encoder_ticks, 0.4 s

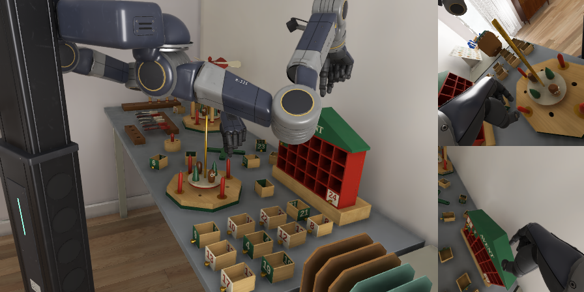R joints 75 82 -49 87 75 -92 3, 483 -450 372, 0 0 -100, 100 0 0, 22, tips 15 21 124, 15 73 126, 7 43 74, -10 40 66, -21 39 59. L joints -10 72 -77 49 105 -75 -78, 434 -166 126, 1 -3 -100, 63 78 -2, 12, tips 15 -27 125, 15 -66 125, 7 -44 74, -10 -40 66, -21 -39 60. Torso joints 579. Base. Camera -473 -745 568, 77 52 -37, 57 -82 4
2906,2984,1486,3040,2900,996,2084,22,15,21,124,15,73,126,7,43,74,-10,40,66,-21,39,59,1940,2864,1167,2604,3239,1191,1156,12,15,-27,125,15,-66,125,7,-44,74,-10,-40,66,-21,-39,60,579,0,0,2048

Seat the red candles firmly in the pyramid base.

2906,2984,1486,3039,2900,996,2083,22,15,21,124,16,73,125,7,43,74,-10,40,65,-21,39,59,1939,2855,1167,2599,3235,1198,1146,7,15,-33,124,15,-62,124,7,-43,74,-10,-40,65,-21,-39,59,579,0,0,2048
